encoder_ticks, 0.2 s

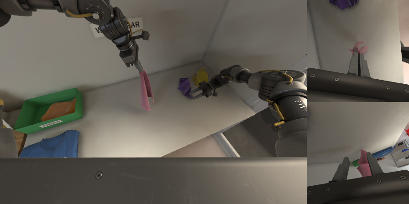R joints 77 37 -113 52 -44 60 30, 579 -287 152, -14 77 -62, -99 -7 14, 45. L joints 118 20 -108 101 -56 20 -93, 547 64 415, 12 -32 -94, -99 -2 -12, 2. Torso joints 843. Base. Head 0 56. Camera 121 0 747, 56 0 -83, 0 -100 0
2927,2466,763,2639,1550,2736,2385,45,3391,2280,816,3197,1407,2270,987,2,843,0,0,2048,2047,2685

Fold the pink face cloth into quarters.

2916,2483,797,2673,1550,2705,2396,45,3391,2279,821,3206,1403,2257,1021,2,843,0,0,2048,2048,2684
